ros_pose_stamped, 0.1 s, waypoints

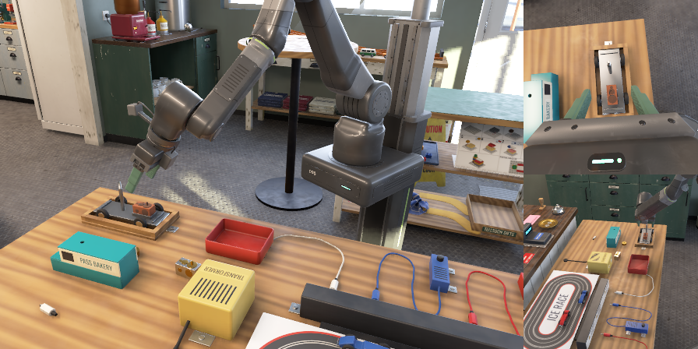R 682 -150 121, 25 -44 -86, -87 -50 0, 70. Base. Camera 1031 675 547, -59 -68 -43, -76 65 2
pose: {position: {x: 0.6824, y: -0.1498, z: 0.1212}, orientation: {x: 0.835, y: -0.482, z: 0.228, w: 0.133}}
gripper: {position: 0.0698}
base: {forward: 0.0000, left: 0.0000, turn_left: 0.000}

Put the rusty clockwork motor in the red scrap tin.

pose: {position: {x: 0.6816, y: -0.1506, z: 0.1079}, orientation: {x: 0.834, y: -0.483, z: 0.229, w: 0.134}}
gripper: {position: 0.0378}
base: {forward: 0.0000, left: -0.0001, turn_left: 0.000}
